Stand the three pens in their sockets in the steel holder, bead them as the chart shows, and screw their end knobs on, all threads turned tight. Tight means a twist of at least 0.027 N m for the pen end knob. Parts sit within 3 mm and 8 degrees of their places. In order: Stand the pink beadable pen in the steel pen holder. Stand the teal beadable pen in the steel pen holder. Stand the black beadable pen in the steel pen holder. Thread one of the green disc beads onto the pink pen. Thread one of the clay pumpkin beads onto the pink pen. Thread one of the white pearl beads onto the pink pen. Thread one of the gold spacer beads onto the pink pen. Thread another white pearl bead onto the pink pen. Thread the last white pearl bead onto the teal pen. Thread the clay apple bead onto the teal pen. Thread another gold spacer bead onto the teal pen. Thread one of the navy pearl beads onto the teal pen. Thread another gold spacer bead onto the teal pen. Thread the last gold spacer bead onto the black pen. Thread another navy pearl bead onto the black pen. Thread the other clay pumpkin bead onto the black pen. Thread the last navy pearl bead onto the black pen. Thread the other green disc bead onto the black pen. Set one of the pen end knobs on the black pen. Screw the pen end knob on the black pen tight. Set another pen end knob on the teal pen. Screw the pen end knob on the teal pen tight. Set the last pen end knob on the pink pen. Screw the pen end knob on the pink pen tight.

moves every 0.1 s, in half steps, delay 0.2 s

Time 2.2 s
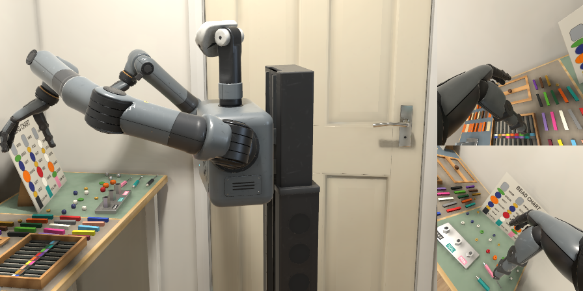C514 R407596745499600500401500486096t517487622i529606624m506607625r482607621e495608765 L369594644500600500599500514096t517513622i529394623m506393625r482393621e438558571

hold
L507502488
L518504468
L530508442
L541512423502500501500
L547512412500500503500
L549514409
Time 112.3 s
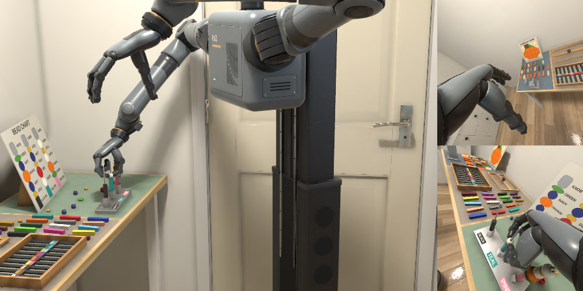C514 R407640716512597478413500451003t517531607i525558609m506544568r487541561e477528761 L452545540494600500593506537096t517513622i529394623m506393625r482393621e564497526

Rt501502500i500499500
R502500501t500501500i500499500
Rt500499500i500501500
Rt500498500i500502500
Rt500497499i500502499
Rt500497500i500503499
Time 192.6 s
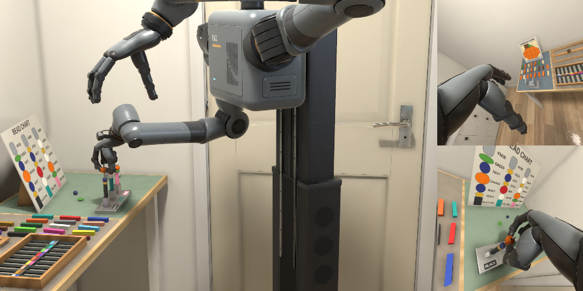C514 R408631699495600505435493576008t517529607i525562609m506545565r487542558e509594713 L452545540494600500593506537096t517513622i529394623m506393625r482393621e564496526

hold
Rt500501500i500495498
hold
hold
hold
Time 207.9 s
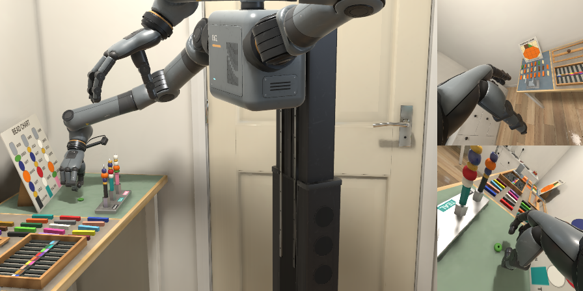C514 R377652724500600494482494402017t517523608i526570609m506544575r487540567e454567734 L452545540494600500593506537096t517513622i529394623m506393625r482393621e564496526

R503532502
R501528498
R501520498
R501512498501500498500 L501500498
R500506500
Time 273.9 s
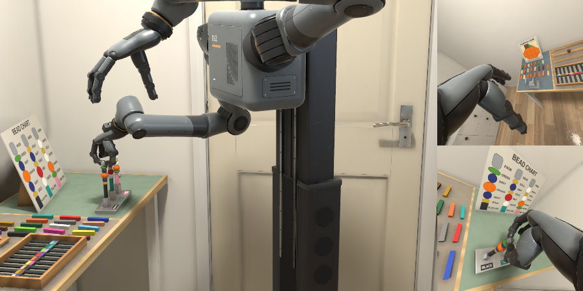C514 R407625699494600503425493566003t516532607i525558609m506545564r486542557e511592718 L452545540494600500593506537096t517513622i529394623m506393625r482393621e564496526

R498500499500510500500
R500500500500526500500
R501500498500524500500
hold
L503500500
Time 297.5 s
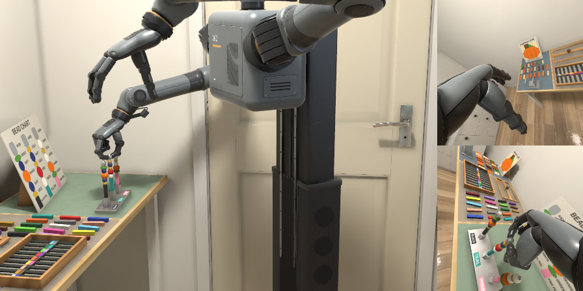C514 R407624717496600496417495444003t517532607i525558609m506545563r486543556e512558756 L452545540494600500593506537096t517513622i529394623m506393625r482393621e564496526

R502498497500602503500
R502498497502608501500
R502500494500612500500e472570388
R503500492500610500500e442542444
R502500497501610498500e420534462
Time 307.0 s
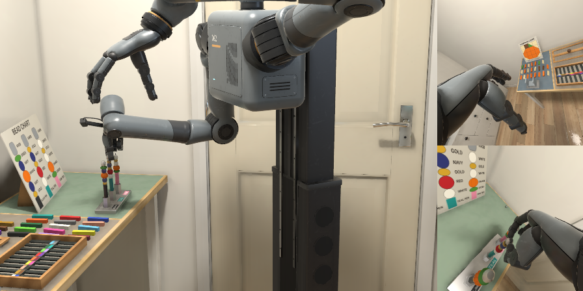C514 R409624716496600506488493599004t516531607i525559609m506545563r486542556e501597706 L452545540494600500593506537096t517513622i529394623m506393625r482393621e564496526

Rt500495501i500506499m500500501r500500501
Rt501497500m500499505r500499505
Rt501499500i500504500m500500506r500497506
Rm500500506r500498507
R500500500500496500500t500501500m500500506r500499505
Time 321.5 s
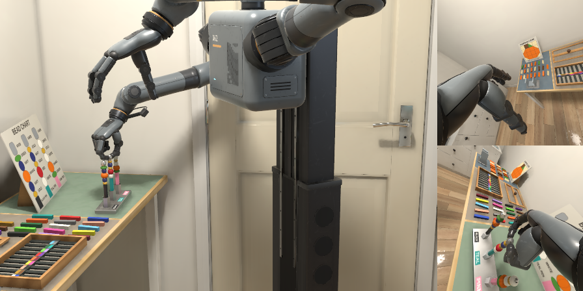C514 R407624717497600496427495432003t517532607i525558609m506545563r486543556e506554758 L453545540494600500593506537096t517513622i529394623m506393625r482393621e564496526

R501498496499588502500
R501498496502596501500
R502498497502606501500
R504500495502610501500e489588356
R503500492502612501500e459558406
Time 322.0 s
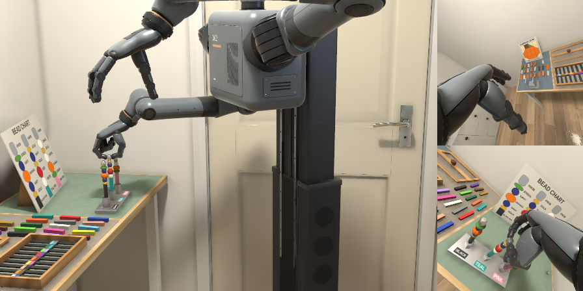C514 R408624717493600498401494512003t517532607i525558609m506545563r486543556e523579735 L453545540494600500593506537096t517513622i529394623m506393625r482393621e564496526

R502500494501610498500e430536457
R502500497501608498500e411532467
R501500496503596500500e411524470
R501500496501578498500t501504498i500496498e425518463 L499500502
R501500496501548498500t500502500i500498500
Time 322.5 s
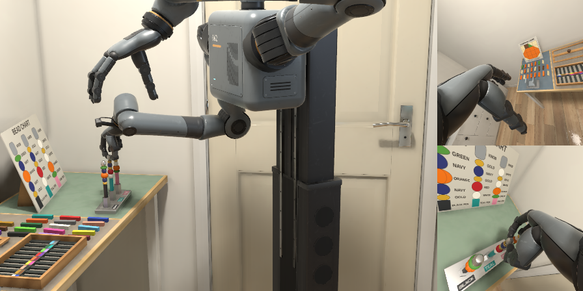C514 R409624717494600504460494591003t517532607i525558609m506545563r486543556e511594713 L452545540494600500593506537096t517513622i529394623m506393625r482393621e564496526

Rt500499500i500501500
hold
Rt500498500i500502500
R499500502t500497500i500503500
Rt500495501i500505500
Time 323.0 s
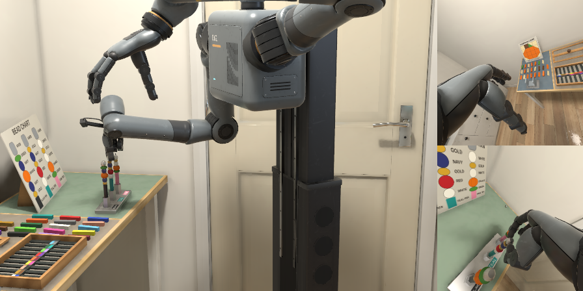C514 R409624716496600506488493599005t516530607i525559609m506545563r486543556e501597707 L452545540494600500593506537096t517513622i529394623m506393625r482393621e564496526

Rt500496500i500503500
Rt501499500i500503500m500499504r500499504
R500498497t501501500m500500506r500499505 L501500498
R501500498500496500500t501502500m500500506r500499505
R499500502500460500500m500500506r500499505
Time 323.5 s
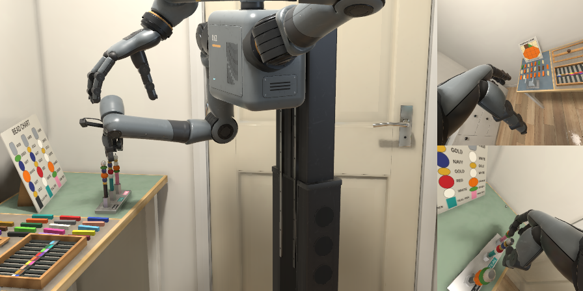C514 R409624716496600506488493599012t516526607i526564609m506544565r487542558e500597707 L452545540494600500593506537096t517513622i529394623m506393625r482393621e564496526

R496500505500420500500m500500505r500499505e565470582
R498498506500396500500m500500505r500499504 L502498504
R498498506500386500500m500500503r500499503e576428617
R496498502499382502500
R494498495499384502500e534390621 L500500497
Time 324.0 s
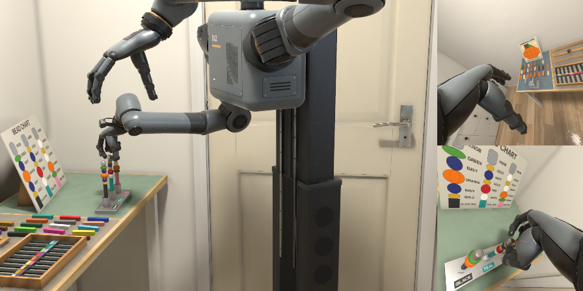C514 R408624717494600504432493573010t517528607i526565609m506544574r487540566e512591721 L452545540494600500593506537096t517513622i529394623m506393625r482393621e564496526

R495496493499392502500e501378618
R495498496499400502500e470366609
R497498498499416502500
R498498499497438500500e449402554
R500498497497454500500e458432530
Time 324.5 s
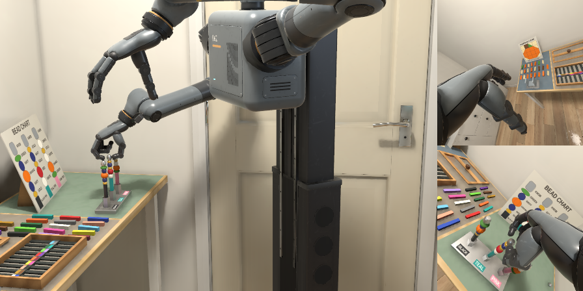C514 R407624716494600499402493480010t517528607i526565609m506544575r487540567e516561753 L452545540494600500593506537096t517513622i529394623m506393625r482393621e565496527

R500498497499458502500e452430525
R500500497498458499500e430410524
R498500499498458499500e414394516
R499500502501462498500e423422503
R499500502501464498500e466482498 L498500503
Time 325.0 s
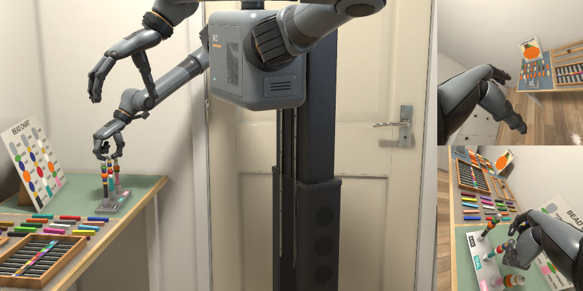C514 R407624716495600495421493440010t517528607i526565609m506544575r487540567e501537764 L453545540494600500593506537096t517513622i529394623m506393625r482393621e565496527

R502498497498462499500
R504498495498462499500
R502498497500462500500
R501500498500462500500
R500500497498444499500
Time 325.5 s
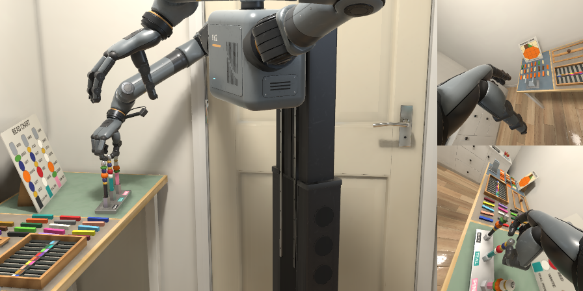C514 R407624716497600494447494416010t517528607i526565609m506544575r487540567e492533764 L452545540494600500593506537096t517513622i529394623m506393625r482393621e564496526

R501500496501412498500
R502500494501390498500 L500502497
R502500494498382499500
R501500496500382500500
R504500498503384500500e411514457
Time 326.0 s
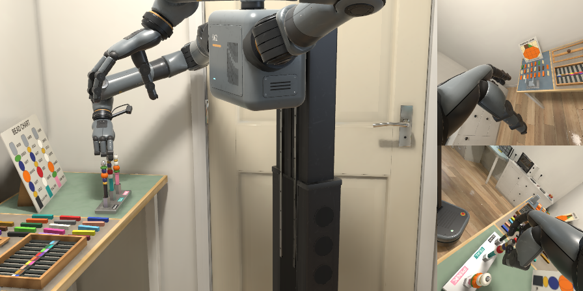C514 R408624714502600494520494402010t517528607i526565609m506544575r487540567e480544759 L452545540494600500593506537096t517513622i529394623m506393625r482393621e564496526

R506498499504388498500
R503498502503394500500e439502464
R503500502503420500500e455488477 L500498503
R502500504503464500500
R502500504503492500500
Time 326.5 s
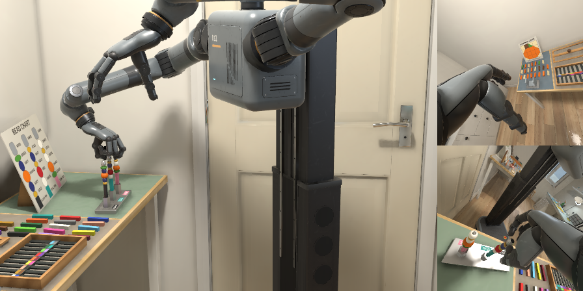C514 R409624714506600499595494469010t517528607i526565609m506544575r487540567e459549749 L452545540494600500593506537096t517513622i529394623m506393625r482393621e565496526

hold
hold
R500500500500500500500
hold
R498502496
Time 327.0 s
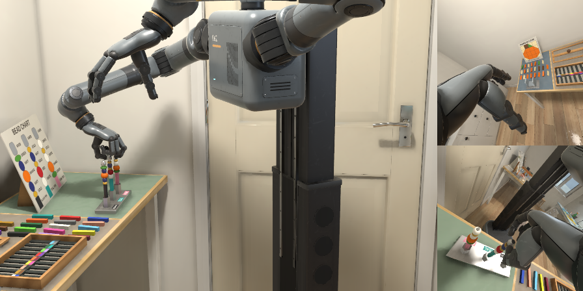C514 R409624715506600501597494477010t517528607i526565609m506544575r487540567e456548747 L452545540494600500593506537096t517513622i529394623m506393625r482393621e564496526

R496504492499500502500t500502500i500497500 L501500498
R498502493t500505500i499495500
Ri499495500
Ri499495500
Rt500499500
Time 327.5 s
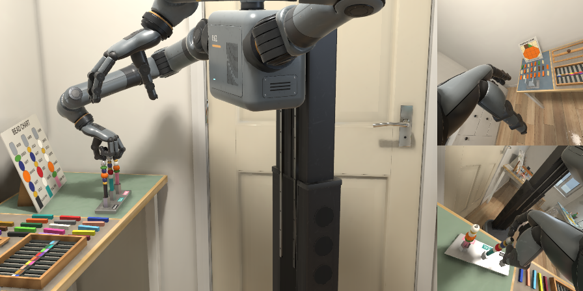C514 R408625713506600500597494477006t517530607i525561609m506544575r487540567e456549747 L452545540494600500593506537096t517513622i529394623m506393625r482393621e564496526

Ri500498498r500500499
Rt501502498i500497497m500500497r500500497
Rt501504498i500496497
Rt501506498i500495499m500500497r500500497
Rm500500497r500500497e507516498
Rm500500497r500500497e515534494
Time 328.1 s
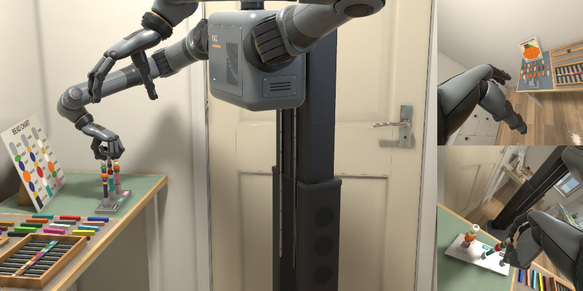C514 R408625713506600500597494477004t517531607i525558608m506544572r487540564e456549747 L452545540494600500593506537096t517513622i529394623m506393625r482393621e564496526

Ri500495498m500500497r500500497e517542491
R500500500502500501500m500500497r500500497e517544488
R499500504502520501500m500500497e516522500 L499500502
R498502503500550500500t501506498m500500497r500501498
R496502505500578500500
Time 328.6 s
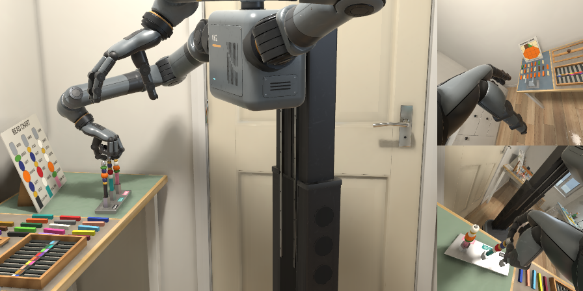C514 R409624713506600500597494477003t517531607i525557609m506544568r487540560e460557745 L452545540494600500593506537096t517513622i529394623m506393625r482393621e564496526

R498502506500596500500m500500497r500501498
R498500506500608500500
R498500506499610502500
R498502506499610502500m500501499r500502499
R498502506499610502500
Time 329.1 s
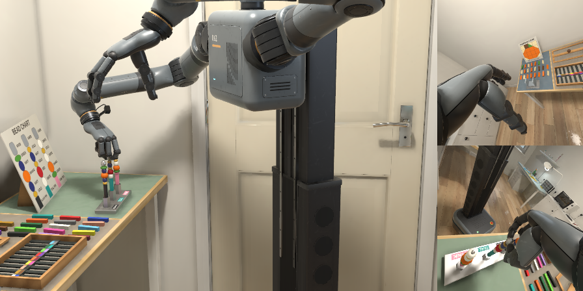C514 R408625714505600497555495417003t516531607i525557609m506544564r487541557e472557752 L452545540494600500593506537096t517513622i529394623m506393625r482393621e564496526

R498500503499610502500 L502500497
R499502504499612502500
R501502506500604503500 L500500500
R502502504500592503500
R501502498500586503500e577546464
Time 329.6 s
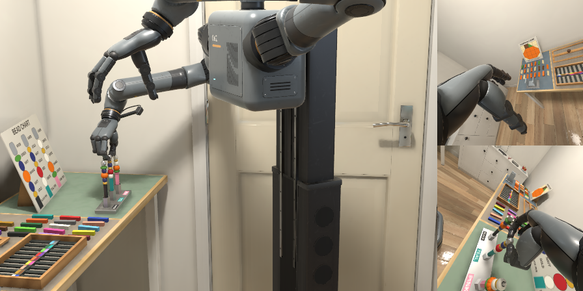C514 R407625716499600495454495411003t516531607i525557609m506545563r486543556e500556758 L453545540494600500593506537096t517513622i529394623m506393625r482393621e565496527

R500500497500586503500
R501498496499588502500
R501498496500592503500e549616371
R501498498500602503500
R504500498500608500500e499590356
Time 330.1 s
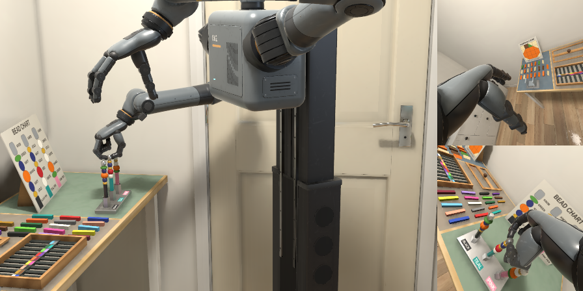C514 R407624717495600497403494476003t516531608i525557609m506545563r486543556e520571745 L452545540494600500593506537096t517513622i529394623m506393625r482393621e564496526

R505500494501610498500e468560403
R503500492501610498500e440538450
R502500497503612500500e419532466
R502500497503602500500e411528470
R502500494501586498500e418524458
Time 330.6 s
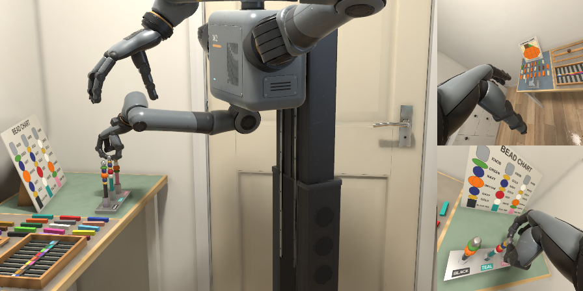C514 R409624717494600502429494570003t516531608i525557609m506545563r486543556e517592715 L453545540494600500593506537096t517513622i529394623m506393625r482393621e565496526

R501498496501560498500t501503499i500498499 L497500500
R501498496501528498500t500500501i500499500
R500500497t500499500i500501500
Rt500498500i500502500 L503498502
Rt500498499i500503499
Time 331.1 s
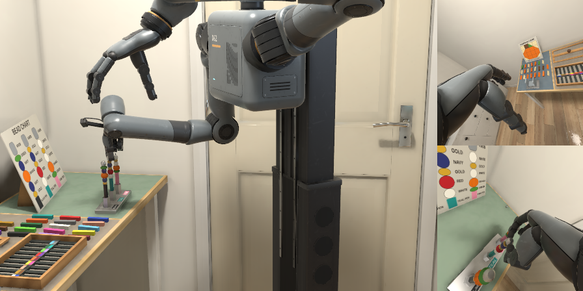C514 R409624716496600506488493599004t516531608i525558609m506545563r486543556e501597706 L452545540494600500593506537096t517513622i529394623m506393625r482393621e564496526

Rt500497500i500503500
Rt501496500i501505500m500499504r500499504
Rt501498500m500498507r500497506
Rt501500500m500498508r500498507
R501498498m500500507r500499506 L501500498
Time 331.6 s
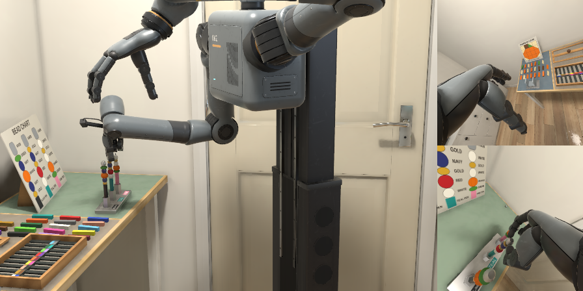C514 R409624716496600506488493599010t516527608i525562609m506545564r486543557e501597706 L452545540494600500593506537096t517513622i529394623m506393625r482393621e564496526

R499500502500476500500m500501505r500500504
R496500502500434500500r500500503e553478565
R498498506500404500500m500500502 L500500503
R498498506500390500500m500500501e580438612
R498498503500384500500
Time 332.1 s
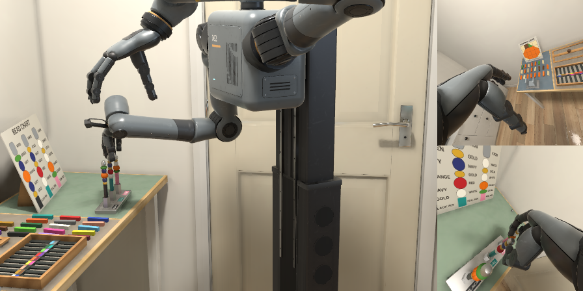C514 R408624716495600506465493593011t517527608i526565609m506544574r487540566e506595712 L452545540494600500593505537096t517513622i529394623m506393625r482393621e564496526

R496498499499384502500e545400623
R494500495499388502500 L500500497
R495498493499394502500
R495498496497404500500
R498498499497428500500e446384572
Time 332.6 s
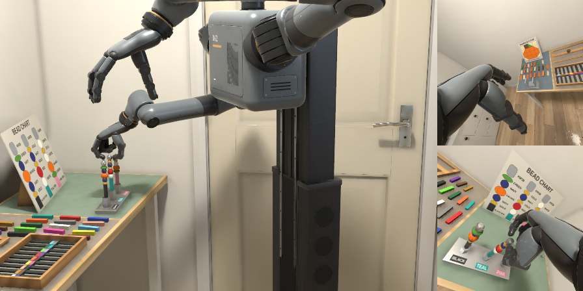C514 R407625717493600501401493515011t517527608i526565609m506544575r487541566e519572744 L452545540494600500593506537096t517513622i529394623m506393625r482393621e564496526

R498498499497446500500e454416542
R498498499497454500500e451428530
R500498497498456499500
R501500498500456500500e418396519
R500502500500456500500e437438506
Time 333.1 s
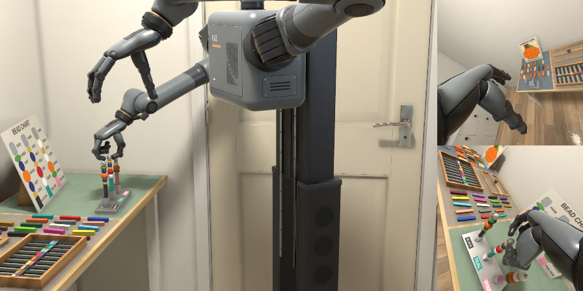C514 R407624716495600496414493450011t517527608i526565609m506544575r487541566e506544762 L452545540494600500593506537096t517513622i529394623m506393625r482393621e565496526

R499500502500456500500e476500499 L499500502
R500496497498456499500e499548494
R504498495498456499500
R504498495498454499500 L502500501
R501500496501436498500
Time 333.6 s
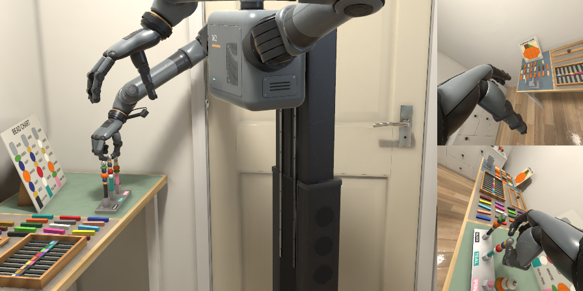C514 R406624716496600495441493419011t517527608i526565609m506544575r487541566e495535764 L452545540494600500593506537096t517513622i529394623m506393625r482393621e564496526

R501502496501408498500
R501500493500388497500 L498502499
R501500493500384497500
R502498497500382500500 L500500497
R504498498503382500500
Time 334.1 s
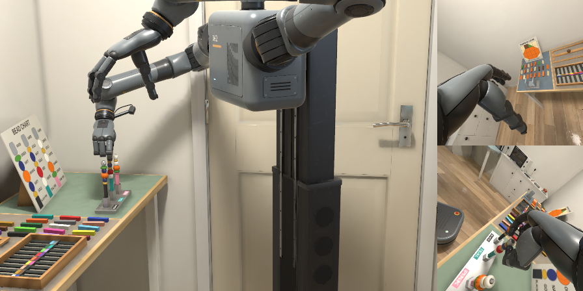C514 R408625714502600494510494401011t517527608i526565609m506544575r487541566e481547759 L452545540494600500593506537096t517513622i529394623m506393625r482393621e564496526

R506498499503386500500
R504500501503394500500e435490466
R503502502503426500500e451472481 L500500503
R502500504503468500500
hold
